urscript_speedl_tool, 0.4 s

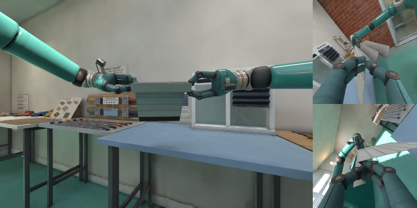R 102 -55 397, -99 12 6, 14 87 48, 0, tips 0 -3 143, 12 2 145, -12 -1 144. L -79 -62 417, 95 18 -24, -30 58 -76, 0, tips 0 7 144, 12 -5 146, -12 -5 145. Base. Head 0 0. Camera 983, 0 0 100, 100 0 0

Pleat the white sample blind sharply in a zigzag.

speedl(in_tool([0.000, 0.000, 0.000, 0.00, 0.00, 0.00]), a=5) # right
rq_move(255) # right
set_thumb([0.000, 0.003, -0.005]) # right
set_index([0.000, 0.000, 0.000]) # right
set_middle([0.000, 0.000, 0.003]) # right
speedl(in_tool([0.001, -0.006, 0.004, 0.00, -0.09, 0.27]), a=5) # left
rq_move(255) # left
set_thumb([0.000, 0.000, 0.000]) # left
set_index([0.000, 0.000, 0.000]) # left
set_middle([0.000, 0.000, 0.000]) # left
set_base([0.000, 0.000, 0.000])
set_head([0.00, 0.00])
